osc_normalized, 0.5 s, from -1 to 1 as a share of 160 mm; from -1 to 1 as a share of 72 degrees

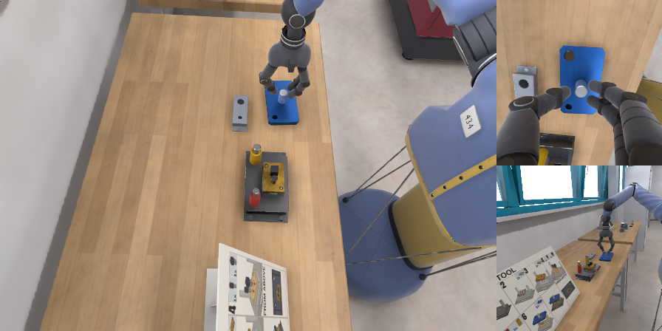R 529 -311 70, -1 0 -100, -100 5 1, 29, tips 0 -27 176, 15 25 178, -15 25 178. Base. Camera 728 305 801, -8 -45 -89, -99 11 4

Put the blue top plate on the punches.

[0.000, 0.000, -0.087, -0.009, -0.001, 0.000, 0.81, 0.000, 0.045, -0.001, 0.000, -0.053, 0.000, 0.000, -0.028, 0.001, 0.000, 0.000, 0.000]
